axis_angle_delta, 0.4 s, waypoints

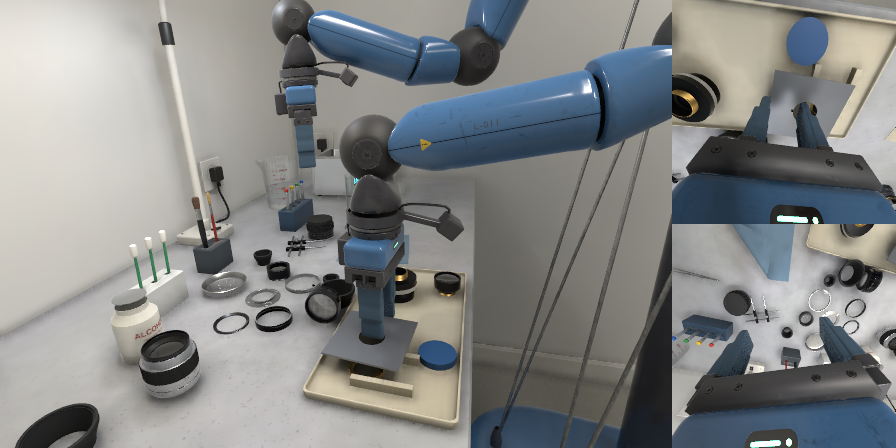R 550 -198 215, 0 0 -100, 0 100 0, 94. L 473 87 39, 0 0 -100, 47 88 0, 38. Base. Camera 544 517 330, -5 -94 -33, -99 8 -7

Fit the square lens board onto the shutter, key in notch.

right position: -0.1 0.0 0.0
left position: -4.5 -8.4 3.1; rotation: 0.00 0.03 -1.00 9.0; gripper: 2.7
